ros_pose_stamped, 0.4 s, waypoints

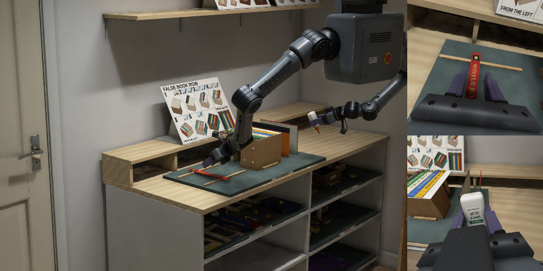R 422 -209 208, 89 26 -37, 34 -93 16, 43. L 514 383 78, 78 13 -61, 17 -99 0, 42. Base. Camera -1673 2153 911, 76 -60 -24, -62 -78 0
right_pose: {position: {x: 0.4216, y: -0.2095, z: 0.2077}, orientation: {x: -0.807, y: -0.187, z: -0.559, w: 0.030}}
right_gripper: {position: 0.0434}
left_pose: {position: {x: 0.5141, y: 0.3827, z: 0.0783}, orientation: {x: -0.894, y: -0.076, z: -0.439, w: 0.037}}
left_gripper: {position: 0.0417}
base: {forward: 0.0000, left: 0.0000, turn_left: 0.000}

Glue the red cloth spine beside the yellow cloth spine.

right_pose: {position: {x: 0.4216, y: -0.2095, z: 0.2082}, orientation: {x: -0.807, y: -0.187, z: -0.560, w: 0.030}}
right_gripper: {position: 0.0398}
left_pose: {position: {x: 0.5142, y: 0.3813, z: 0.0432}, orientation: {x: -0.895, y: -0.075, z: -0.439, w: 0.037}}
